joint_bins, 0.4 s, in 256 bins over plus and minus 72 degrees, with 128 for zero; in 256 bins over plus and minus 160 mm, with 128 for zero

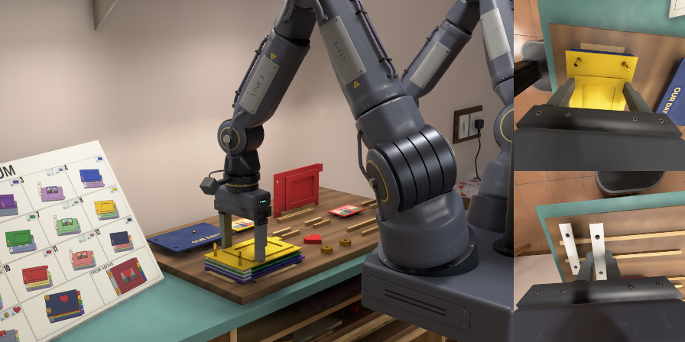R joints 0 29 -4 121 -34 33 24, 382 -232 65, 0 0 -100, -1 100 0, 19. L joints -27 38 -43 116 9 31 -105, 404 246 61, 0 1 -100, 100 1 0, 83. Torso joints 580. Base. Camera -524 1078 519, 71 -67 -24, -69 -73 -2

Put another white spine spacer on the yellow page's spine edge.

105 129 134 124 133 140 149 0 118 108 116 127 113 147 128 222 128 128 128 128
